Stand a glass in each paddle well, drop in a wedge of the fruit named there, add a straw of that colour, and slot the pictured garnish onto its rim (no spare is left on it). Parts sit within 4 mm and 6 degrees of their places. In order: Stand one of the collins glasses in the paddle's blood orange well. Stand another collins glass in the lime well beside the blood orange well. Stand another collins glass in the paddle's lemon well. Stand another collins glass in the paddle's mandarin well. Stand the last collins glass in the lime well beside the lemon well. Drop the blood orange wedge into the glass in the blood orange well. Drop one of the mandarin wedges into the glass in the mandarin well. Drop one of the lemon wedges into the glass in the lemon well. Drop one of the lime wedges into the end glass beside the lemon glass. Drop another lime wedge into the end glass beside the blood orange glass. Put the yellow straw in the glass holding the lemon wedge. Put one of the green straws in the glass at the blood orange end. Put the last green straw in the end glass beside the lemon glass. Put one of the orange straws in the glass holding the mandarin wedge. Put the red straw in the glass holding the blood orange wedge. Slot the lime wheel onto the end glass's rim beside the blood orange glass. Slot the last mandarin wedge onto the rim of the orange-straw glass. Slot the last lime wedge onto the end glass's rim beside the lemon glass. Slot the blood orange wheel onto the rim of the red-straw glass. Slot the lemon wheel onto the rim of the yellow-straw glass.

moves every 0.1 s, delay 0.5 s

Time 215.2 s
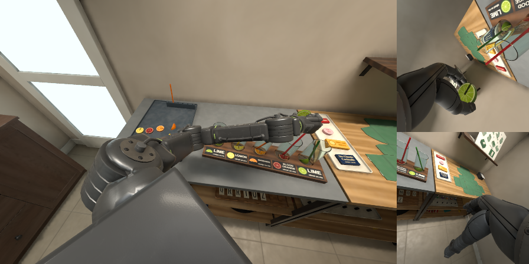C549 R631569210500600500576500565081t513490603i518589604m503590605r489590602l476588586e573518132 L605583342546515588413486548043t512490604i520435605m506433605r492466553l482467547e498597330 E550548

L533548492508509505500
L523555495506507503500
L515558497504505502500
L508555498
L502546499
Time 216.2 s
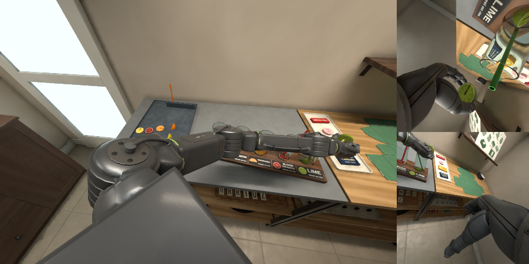C549 R630569210500600500576500565081t513490603i518589604m503590605r489590602l476588586e572518132 L645606331572501569438456565043t512490604i520435605m506433605r492466553l482467547e526587316 E550548

hold
L498501501499500501500
L497504502
L497505502499500501500
L497506501499500501500
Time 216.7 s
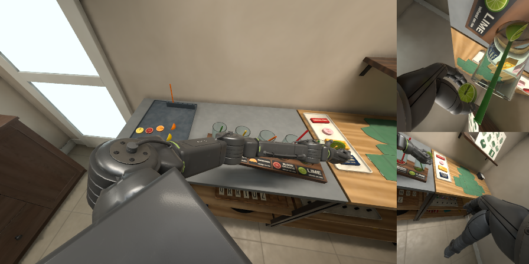C549 R630569210500600500576500565081t513490603i518589604m503590605r489590602l476588586e572518132 L646614331573501569439455565043t512490604i520435605m506433605r492466553l482467547e527589313 E550548

hold
hold
hold
hold
hold
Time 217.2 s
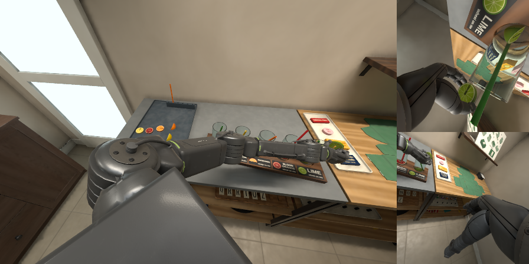C549 R630569210500600500576500565081t513490603i518589604m503590605r489590602l476588586e573518132 L646615331572503569440455566043t512490604i520435605m506433605r492466553l482467547e527589313 E550548

hold
hold
L497499500
L496499500
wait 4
L498504500
L498510500
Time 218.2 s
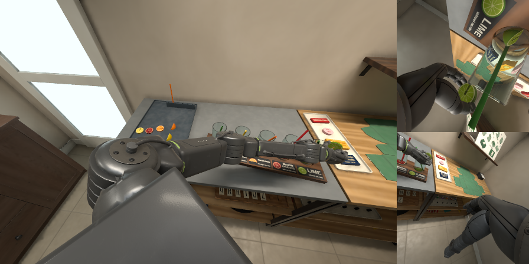C549 R630569210500600500576500565081t513490603i518589604m503590605r489590602l476588586e572518132 L645616331572504569440455566043t512490604i520435605m506433605r492466553l482467547e527589313 E550548

L498514500
L498514500
L498511500
L498507500
L498504500
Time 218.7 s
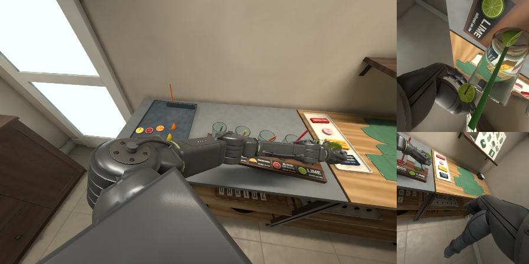C549 R630569210500600500576500565081t513490603i518589604m503590605r489590602l476588586e572518132 L645616331572504569440455566043t512490604i520435605m506433605r492466553l482467547e527589313 E550548

hold
hold
Lt500498500
Lt500499500i500501500m500501500
Lt500501500i500499500m500499500
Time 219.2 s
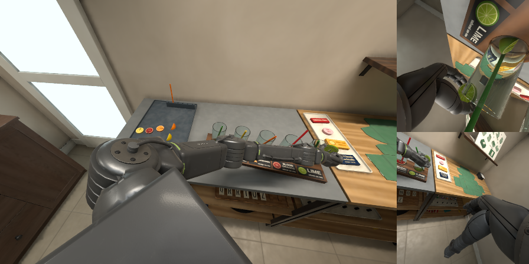C549 R630569210500600500576500565081t513490603i518589604m503590605r489590602l476588586e572518132 L645621331573504569440455566043t512490604i520435605m506433605r492466553l482467547e527591311 E550548

Lt500502500i500498500m500498500
Lt500502500i500498500m500498500
Lt500503500i500497500m500497500
Lt500506500i500493500m500494500l500500501
Li500492500m500494500r500500502
hold
Ll500500501
Lr500500501l500500501
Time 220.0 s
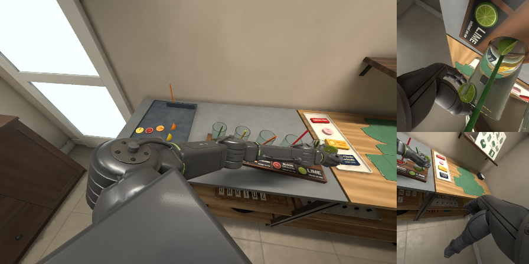C549 R630569210500600500576500565081t513490603i518589604m503590605r489590602l476588586e572518132 L645622331572504569440455566046t512491604i520433605m506431605r492466553l482467547e527591310 E550548

L496499497r500500501l500500501
L492497494l500500501
L487491490l500500501
L484482488
L485468491
L487453495499499499500
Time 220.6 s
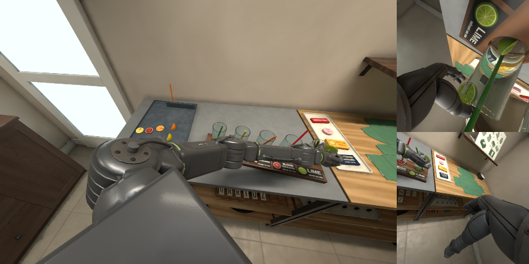C549 R630569210500600500576500565081t513490603i518589604m503590605r489590602l476588586e573518132 L645622331572504569440455566059t512497604i520425605m506425605r492466555l482467549e527591310 E550548

L484438501497496497500
L476429507495492496500t500502500i500497500m500497500
L461431514492487493500t500504500i500496500m500495500
L447438520489482491500
L434454526485477488500
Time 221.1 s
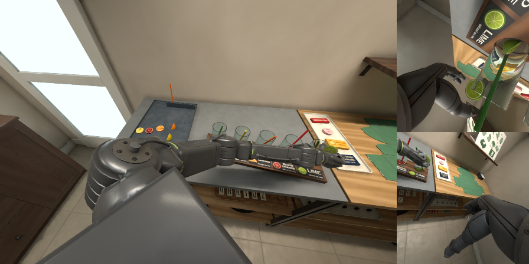C549 R630569210500600500576500565081t513490603i518589604m503590605r489590602l476588586e573518132 L641616328572504569440455566059t512497604i520425605m506425605r492466555l482467550e523594314 E550548

L425470530483474486500
L420487532482472485500
L419499533482471485500
L418507534482470485500
L418512534482470485500
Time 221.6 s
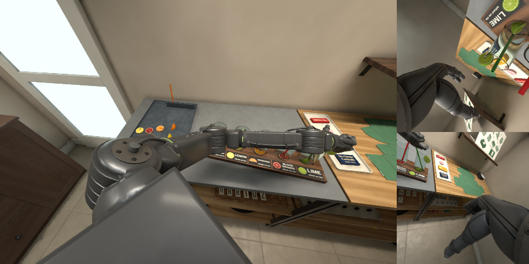C549 R630569210500600500576500565081t513490603i518589604m503590605r489590602l476588586e572518132 L628592332563506578428465560067t512500604i520421605m506420605r492466555l482467550e515592324 E550548

L418514534482470485500
L418515534482470485500
L418515534482470485500
L417515535482470486500e453516485
L417515535481470486500e455513484
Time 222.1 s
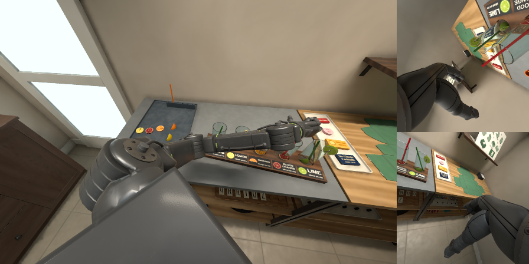C549 R631569210500600500576500565081t513490603i518589604m503590605r489590602l476588586e573518132 L601588343537516591408491539068t512501604i520421605m506420605r492466555l482467550e497604324 E550548

L418515535481470486500e464518472
L418515535481470486500e479527454
L418515536482470486500e493530444
L416516536482470486500e503527444
L415517536482470487500e508519454
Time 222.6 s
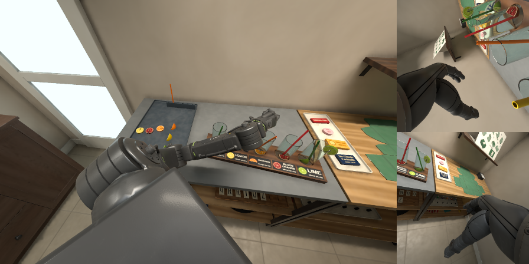C549 R631569210500600500576500565081t513490603i518589604m503590605r489590602l476588586e573518132 L566594357504538593401517497068t512501604i520421605m506420605r492466555l482467550e478614318 E550548

L414518536481470487500e507512469
L415519536481470487500
L415517537481470486500e514503492
L414516538482470486500e552500491
L414517537482471486500e586491496
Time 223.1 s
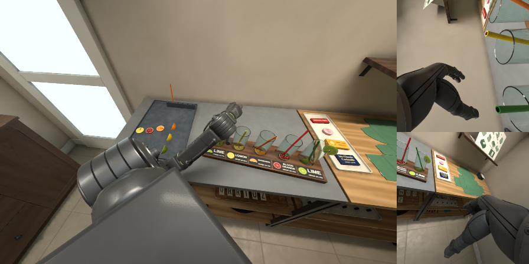C549 R631569210500600500576500565081t513490603i518589604m503590605r489590602l476588586e573518132 L534600370481561577415529456068t512501604i520421605m506420605r492466555l482467550e469623304 E550548

L417524534481472486500e600477509
L421532531480473487500e580469525
L426539529481474487500e549468536
L433544527483477488500e518476537
L440548524486480490500e498485532
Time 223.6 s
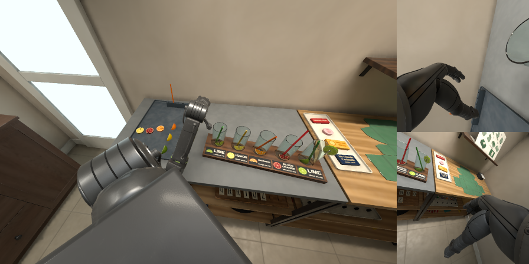C549 R631569210500600500576500565081t513490603i518589604m503590605r489590602l476588586e574518132 L502606384470582550445528421068t512501604i520421605m506420605r492466555l482467550e474626296 E550548

L451553519488483492500
L462557515491487494500
L475554510494491496500
L486547505
L493532502
